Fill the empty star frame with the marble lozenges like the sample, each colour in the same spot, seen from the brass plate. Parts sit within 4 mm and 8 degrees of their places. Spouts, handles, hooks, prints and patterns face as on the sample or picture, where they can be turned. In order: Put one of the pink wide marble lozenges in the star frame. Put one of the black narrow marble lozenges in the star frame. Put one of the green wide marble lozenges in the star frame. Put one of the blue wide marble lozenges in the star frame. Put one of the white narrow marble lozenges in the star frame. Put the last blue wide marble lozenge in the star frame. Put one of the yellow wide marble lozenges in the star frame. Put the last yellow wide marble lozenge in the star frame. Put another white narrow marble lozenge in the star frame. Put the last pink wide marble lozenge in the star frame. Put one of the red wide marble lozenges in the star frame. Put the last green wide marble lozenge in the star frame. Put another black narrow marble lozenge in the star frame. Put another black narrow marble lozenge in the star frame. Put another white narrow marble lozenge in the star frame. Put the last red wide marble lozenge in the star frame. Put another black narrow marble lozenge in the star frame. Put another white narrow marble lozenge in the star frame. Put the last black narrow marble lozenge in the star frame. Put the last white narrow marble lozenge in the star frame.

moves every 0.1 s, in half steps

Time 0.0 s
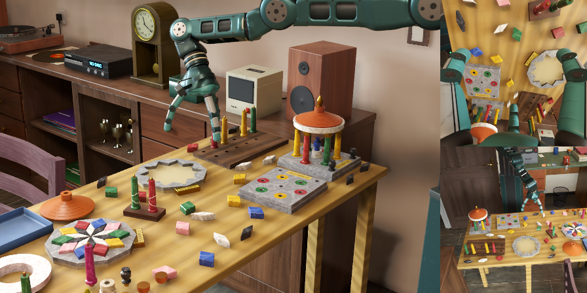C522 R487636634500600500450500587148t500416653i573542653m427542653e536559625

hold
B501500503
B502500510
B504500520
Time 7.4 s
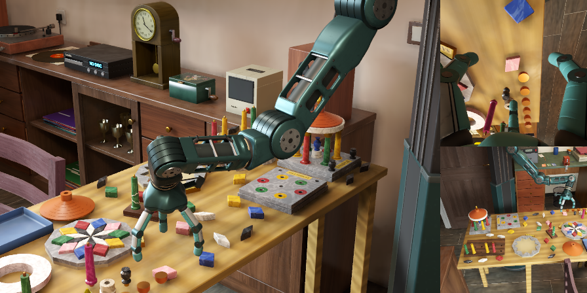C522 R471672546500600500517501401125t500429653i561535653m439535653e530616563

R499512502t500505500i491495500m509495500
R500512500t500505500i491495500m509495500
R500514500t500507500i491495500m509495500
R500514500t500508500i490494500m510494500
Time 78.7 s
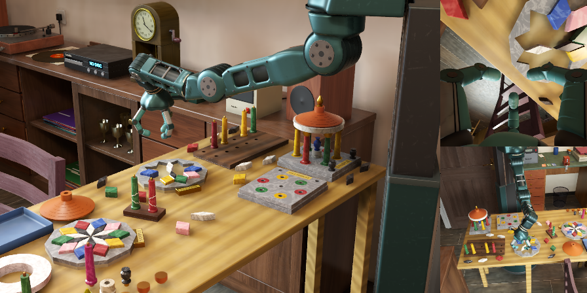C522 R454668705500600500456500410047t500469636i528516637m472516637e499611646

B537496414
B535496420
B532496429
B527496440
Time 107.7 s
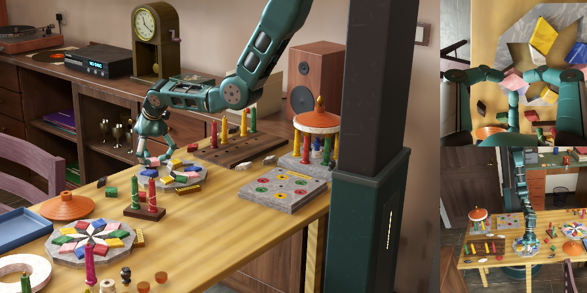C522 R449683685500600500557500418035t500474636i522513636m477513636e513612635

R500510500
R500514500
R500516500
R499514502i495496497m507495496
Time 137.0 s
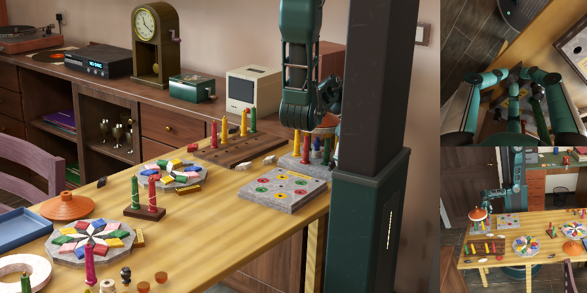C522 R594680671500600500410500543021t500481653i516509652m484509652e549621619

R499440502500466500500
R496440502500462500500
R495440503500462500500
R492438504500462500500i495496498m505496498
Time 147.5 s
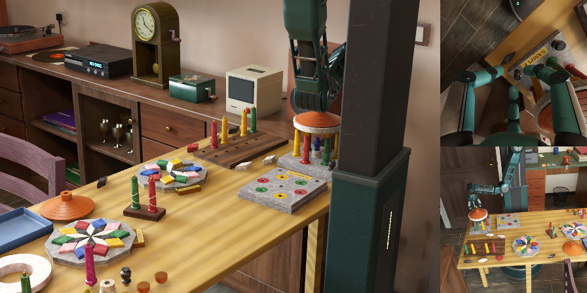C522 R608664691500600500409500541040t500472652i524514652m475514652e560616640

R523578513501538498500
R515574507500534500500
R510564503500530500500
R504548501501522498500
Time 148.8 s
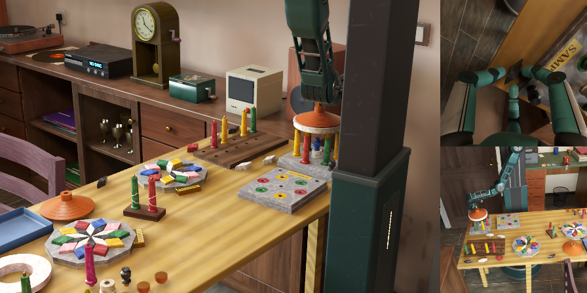C522 R611685693500600500421500561032t500475652i521512652m479512652e565612647

R500516500t500501500i499499500m501500500
R500512500t500502500i497498499m503498499
R500506500t500504499i494497498m506496498
R500502500t500500501i501500501m499500501
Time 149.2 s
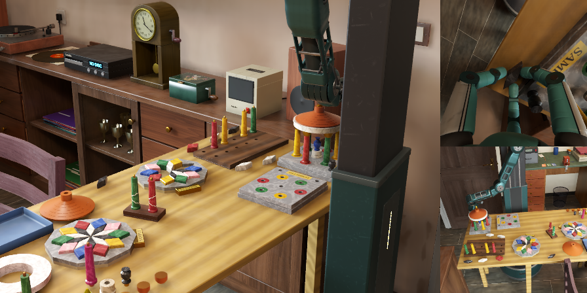C522 R611688693500600500420500560026t500478652i518510651m482510651e565612648

Rt500499501
Rm496502502
Rt500503500i498499500m501499500
Rt500506500i495497500m505497500
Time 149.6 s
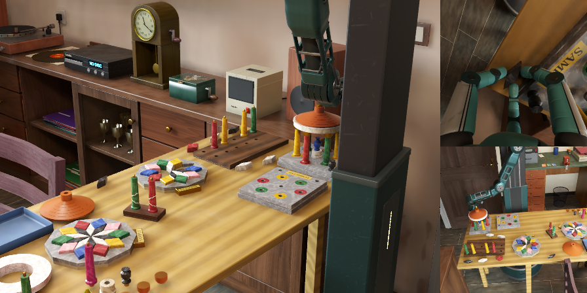C522 R611688693500600500420500560027t500478653i519511653m481511653e565612648

hold
Rt500501500i498499500m502499500
Rt500504498i496498498m504498498
Rt500506497i493496496m507496496
R500500500t500507497
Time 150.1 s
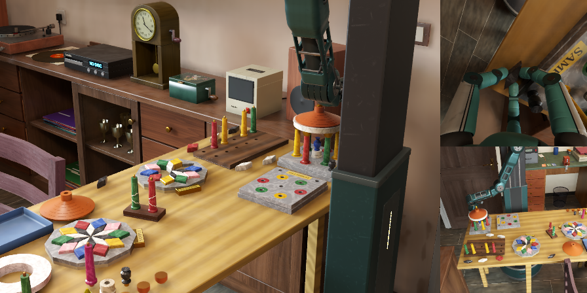C522 R611688693500600500420500560022t500480653i516509652m483510653e565612648

R500492500t500508497i493496497m507496497
R500482500
R500464500500496500500
R498446499500492500500
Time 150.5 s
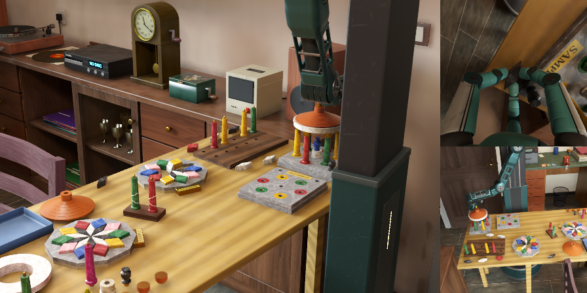C522 R611684693500600500420500559021t500480653i515509652m484509652e565613647

R497428500500480500500
R495416503500468500500
R492408506499462502500
R487406510499460502500
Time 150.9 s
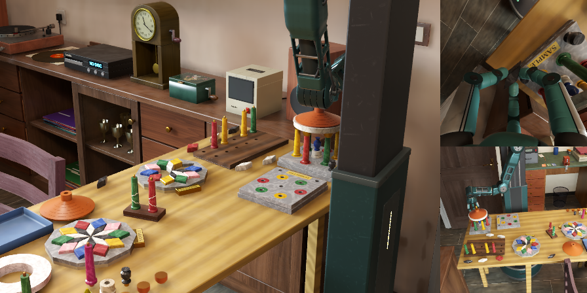C522 R610667693500600500409500542021t500480653i515509652m484509652e562615643

R482408516500460500500
R476408519500460500500
R466410526500462500500i495496497m506495497
R458412533500462500500i495496498m506495497
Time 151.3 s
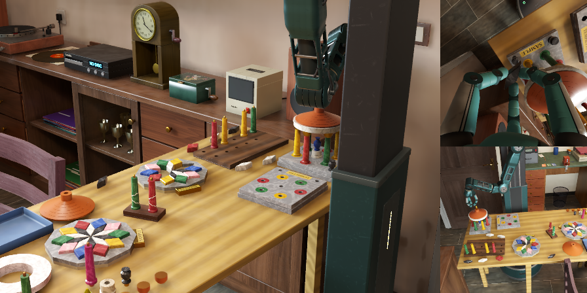C522 R604647697500600500401500514021t500480653i515509652m484509652e561614644

R446418541499460502500i495496498m506495497
R435426548499462502500i495496498m506495497
R426438553500462500500i495495497m506495497
R419450558500464500500i495495497m506495497
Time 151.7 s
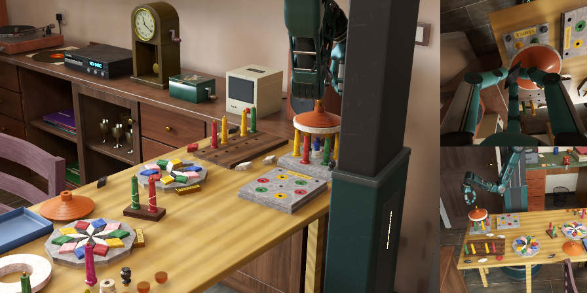C522 R591631707500600500401500486021t500480653i515509652m484509652e558611652

R412464560499464502500i495495497m505494497
R408474559500466503500i495495497m505494497
R403486555502468501500i496495497m505494497
R403492552502470501500i496495498m505494497
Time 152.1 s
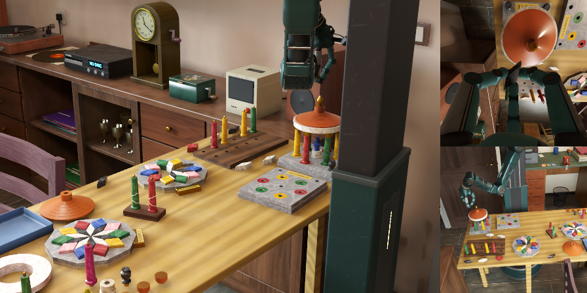C522 R572625720500600500408500461021t500480653i515509652m484509652e550608660

R400498547500472500500i496495498m505494497
R396498542500472500500i496495498m505494497
R393500534502474501500i496495497m505494497
R392498525502476501500i496495497m505494497
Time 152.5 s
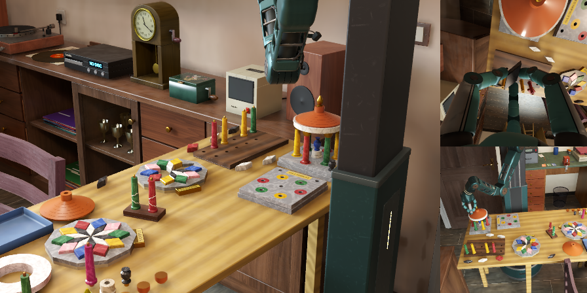C522 R549625728500600500418500443021t500480653i515509652m484509652e540605664

R389500513502478501500i496495498m505494498
R388500504502478501500i496495498m505494497
R388500491502480501500i496495498m505494497
R390498480499482502500i496495498m505494497
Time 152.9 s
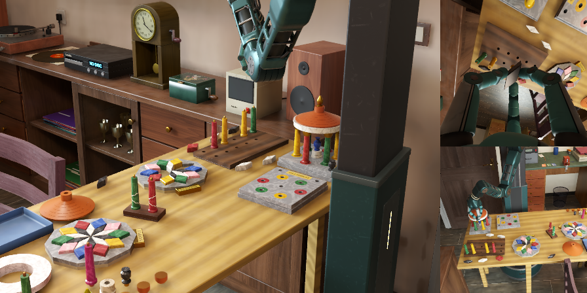C522 R525625730500600500428501430021t500480653i516509652m484509652e530603664

R394498468499484502500i496495498m505494497
R398500461500486500500i496495498m504494497
R400500452500488500500i496495498m504494498
R401500445500488500500i496495498m504494498
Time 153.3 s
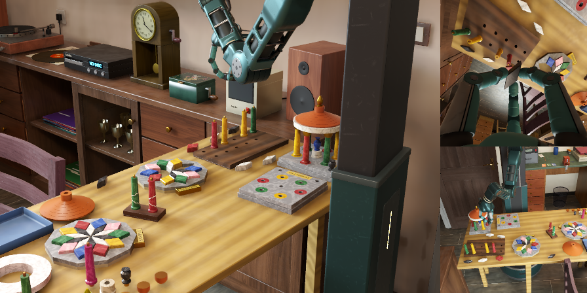C522 R503625721501600500436501423021t500480653i516509652m484509652e519603659

R406502438500490503500i496495498m504494498
R411508435499492502500i496495498m505494497
R414516432499492502500i496495498m505494497
R416526432500494500500i497495498m504494497
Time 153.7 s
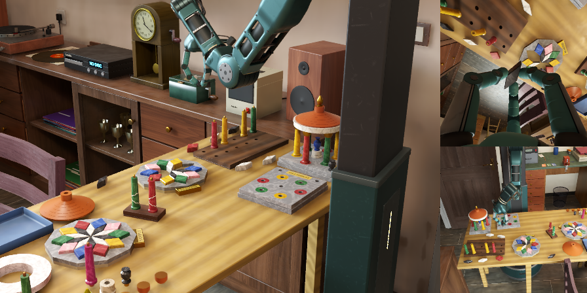C522 R484627708500600500441500419021t500480653i516509653m484509653e511604652

R421540433500496500500i497495498m504494497
R427552435i497495497m504494497
R436566440499498502500i497495497m504494497
R443576446i497495498m504494498
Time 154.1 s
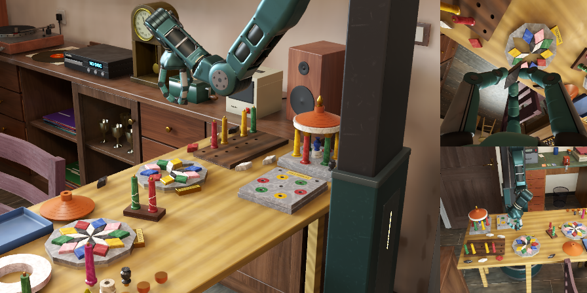C522 R468638694500600500443501418021t500480653i516509652m484509652e506606643

R453588456499502502500i497495498m504494497
R462596464i497495498m504494497
R472602472500504500500i497495498m504494497
R480606481502504501500i497495498m504494498
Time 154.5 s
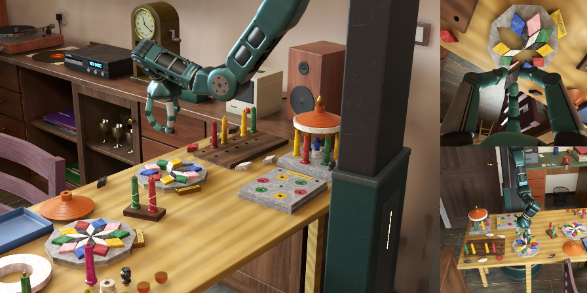C522 R459658685501600500442500419021t500480653i516509652m484509652e505607638

R487598487500504503500i497495498m504494498
R492584494499506502500i497495498m504494498
R495562496i497495498m504494497
R498542499502502501500i497495498m504494497
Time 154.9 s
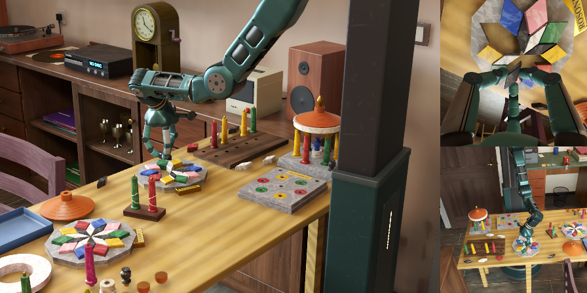C522 R457676683500600500439500421021t500480653i516509652m484509652e503606638

R500524500502502501500i497495498m504494497
R500510500i497495498m504494497
Ri497495498m504494497
R500500500i497495498m504494498
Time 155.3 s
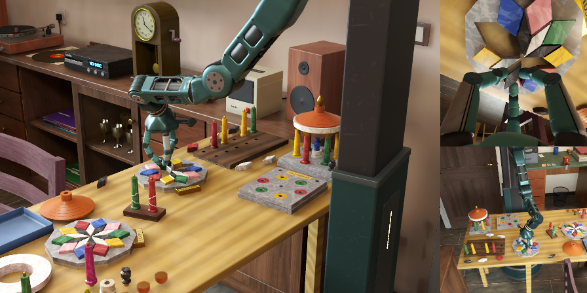C522 R457680683500600500438500421021t500480653i516509652m484509652e502605638

Ri497495498m504494498
Ri497495498m504494498
R500500500500502500500i497495498m504494497
R502502501500512500500t500508496i497495498m504494497
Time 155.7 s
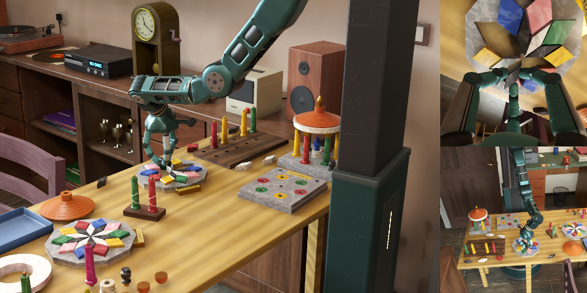C522 R457680683500600500438500422021t500480653i516509652m484509652e502605638

R502506501500520500500i497495498m504494497
R502510501500516500500i497495498m504494498
R500512500i497495498m504494498
R501512498i497495498m504494498
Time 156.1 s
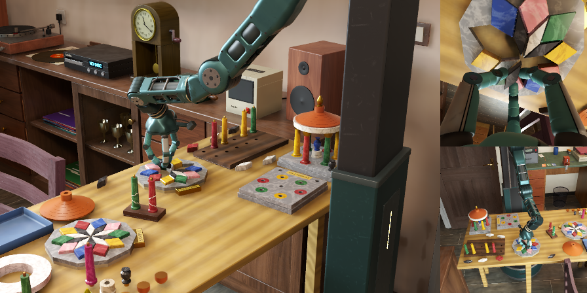C522 R457682684500600500430500428021t500480652i516509652m484509652e500603640

R500508500i497495498m504494497
R500504500i497495498m504494497
Ri497495498m504494497
Rt500508497i497495498m504494498
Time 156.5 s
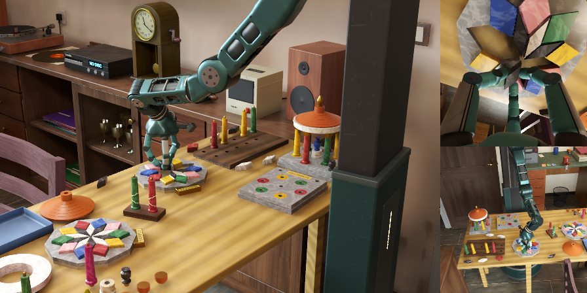C522 R457683684500600500430500428021t500481652i516509652m484509652e499603640

Ri497495498m504494498
Rt500506498i498496499m503496499
Rt500502499i499499499m501498499
Rt500499500i501500500m499500500
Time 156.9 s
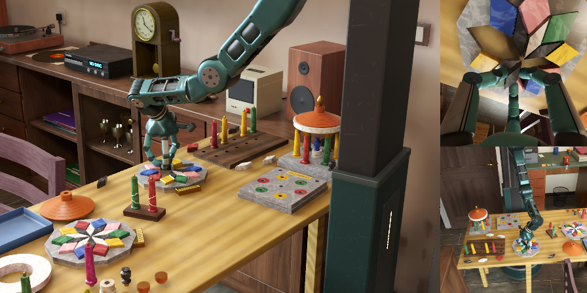C522 R457683683500600500430500428022t500480653i516509652m483510652e499603640

Rt500499500i501501500m499501500
Rt500498500i502501500m498501500
Rt500497500i502501500m498501500
Rt500497500i503502500m497502500
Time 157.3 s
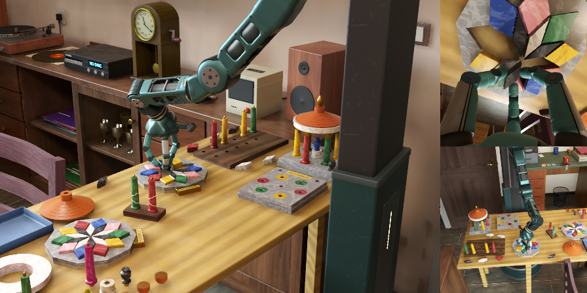C522 R457683683500600500430500428026t500478652i518510652m482510652e499603640

Rt500497500i502501500
Rt500497500m497502500
hold
hold
hold
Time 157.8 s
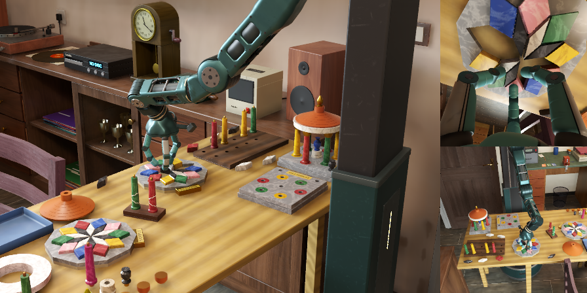C522 R457683683500600500430500428031t500476652i520511652m480512652e499603640

R509486502500502500500t500500501
R522472505498506499500t500502499i496498498m503498499
R548472514498512499500t500505498i493496497m507496497
R575480522500518500500t500505498
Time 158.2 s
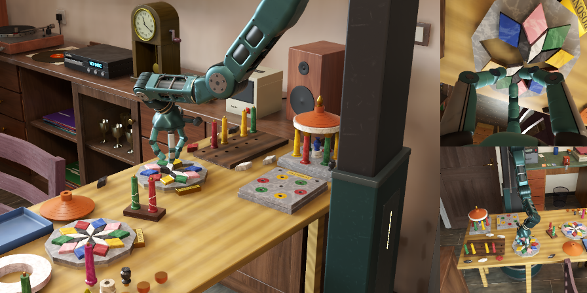C522 R464678686500600500426500433023t500478651i515509650m483510650e504606639

R597490527500520500500t500499501i501501501m499501501
R607496528500522500500i506503503m495503503
R611498529500524500500m495503503
R610500530500524500500
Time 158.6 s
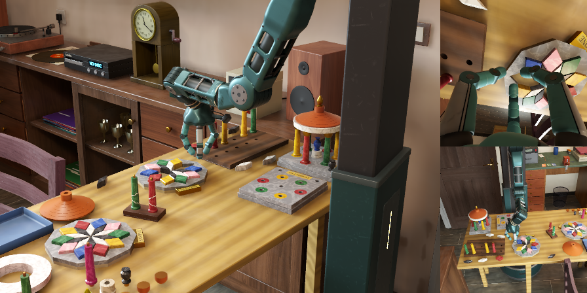C522 R487677692499600500416499446029t500477652i519511653m480511653e519614637

R610500530501524498500i501501500
R608500529501522498500
R610500530500522497500
R610502530498524499500
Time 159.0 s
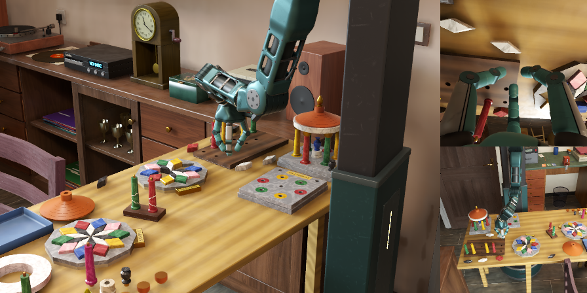C522 R511677698500600500408500461030t500477652i520511653m480512653e530617636

R610502530500524500500
R607504530501522498500
R595510526501520498500
R580518522501518498500
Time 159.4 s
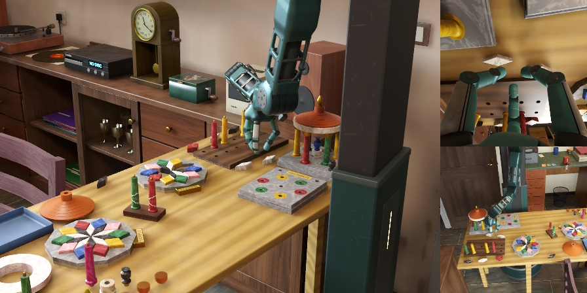C522 R532679704499600500403499476030t500477652i520511653m480512653e537618638

R553522515501514498500
R526522509501508498500
R509514502501504498500
hold
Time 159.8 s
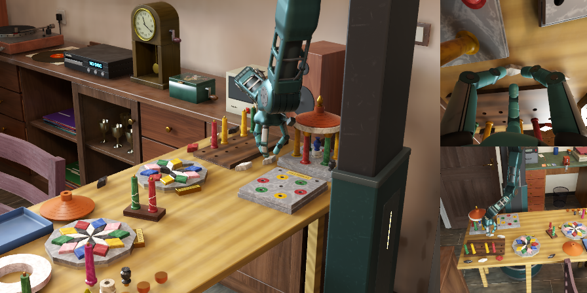C522 R538682706500600500402500482030t500477652i520511653m480512653e539617640

hold
hold
R502508501
R503516503500498500500
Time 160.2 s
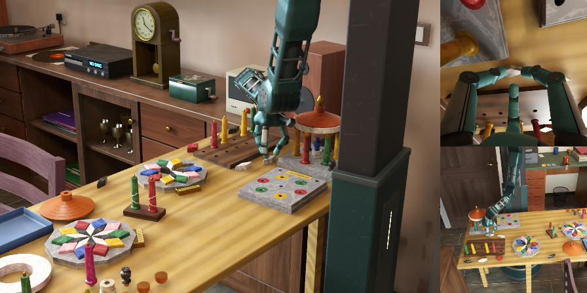C522 R538684706500600500402500482030t500477652i520511653m480512653e539617640

R503520503
R502522501
R500518500500500500500
R500512500
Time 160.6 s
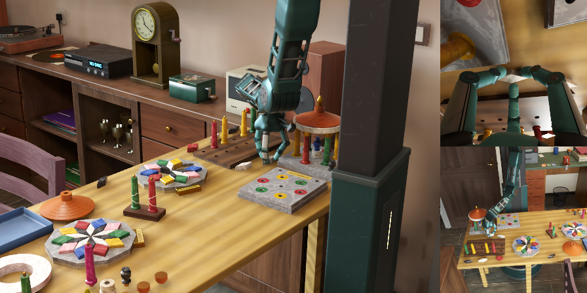C522 R538688706500600500402500481030t500477652i520511653m480512653e538617640

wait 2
R500500500
hold
Rt500502500i497499500m503498500
Rt500505500i496497500m505497500
hold
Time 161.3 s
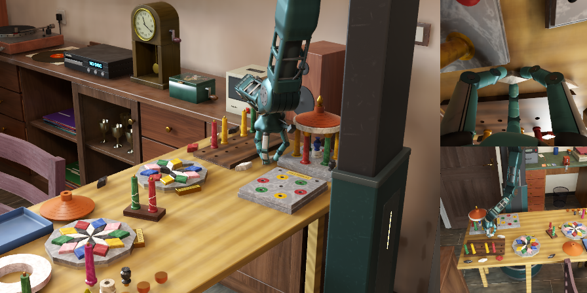C522 R538688706500600500402500481026t500478652i518510653m482510653e538617641

Rt500505500i495497500m505497500
Rt500501499i498499499m503498498
Rt500504498i494497497m507496496
R500498500t500505497i493496496m509495495
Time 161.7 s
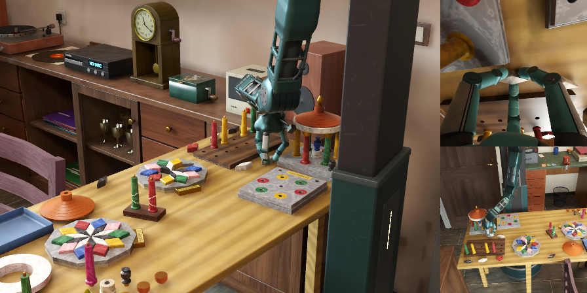C522 R538688706500600500402500481022t500480652i516509653m483510653e538617640

R500490500
R500480500i495497497
R494468498m508495496
R485456493
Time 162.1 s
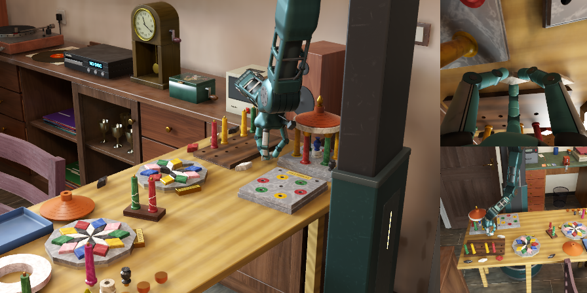C522 R538684706500600500402500481021t500481652i515509652m483510653e539617640

R455454479
R425458465500498500500
R405472456500496500500
R397486452498494499500
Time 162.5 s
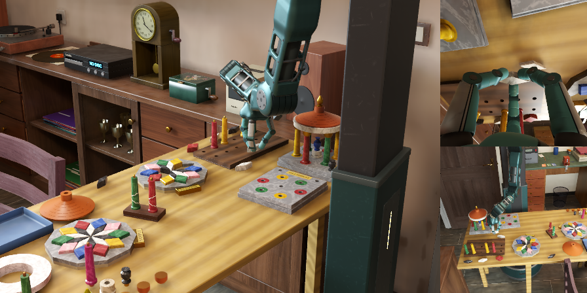C522 R524676700500600501402500480021t500481652i515509651m483510653e535618636

R396496451497492500500
R396500454499490502500
R396500454499490502500
R394500452499488502500i496498499m508494496
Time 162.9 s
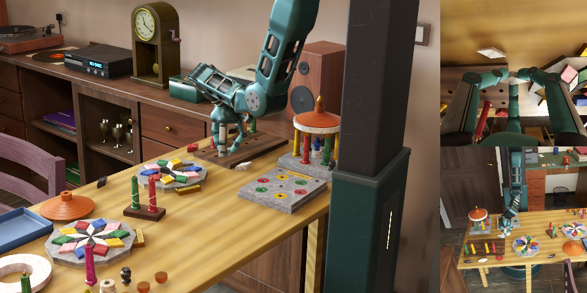C522 R502675689501600500404501473020t500481652i515509651m483510653e528617634

R396500451499486502500
R396500451499484502500i496498499m508494496
R396502454499482502500m508494496
R399502453499482502500m508494496
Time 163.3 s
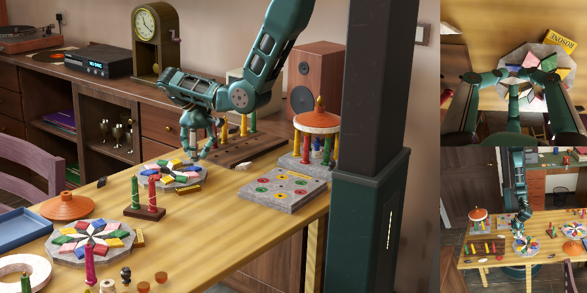C522 R480675679501600500407501462021t500481652i515509652m483510653e517614634

R408506458499482502500m508494496
R421510464499484502500i496498498m508494496
R445516476500488500500i496498498m508494496
R466518485502490501500i496498498m508494496
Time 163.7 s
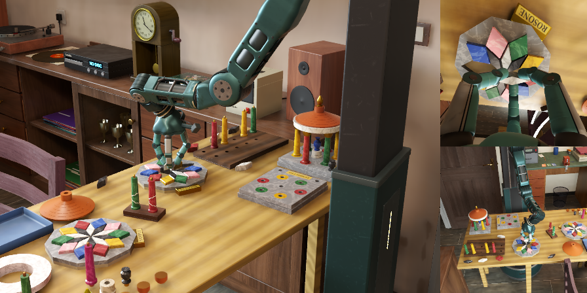C522 R463678671501600500412501452021t500481652i515509652m483510653e505609633

R485516493i496499498m508494496
R497508497499498502500i496499498m508494496
Rm508493496
R502500501i496499499m508493496
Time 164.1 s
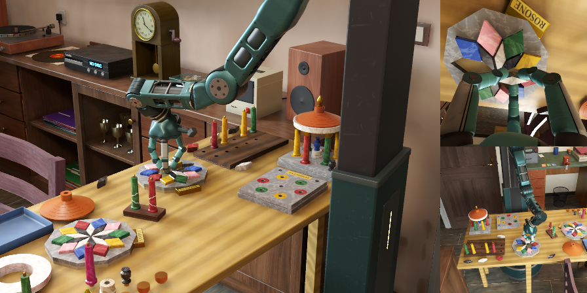C522 R461680670500600500414500450021t500481652i515509652m483510653e504608633

Ri496499499m508493496
Ri496499499m508493496
R500500500500498500500i496499498m508493495
R498504499500488500500i496499498m508493495
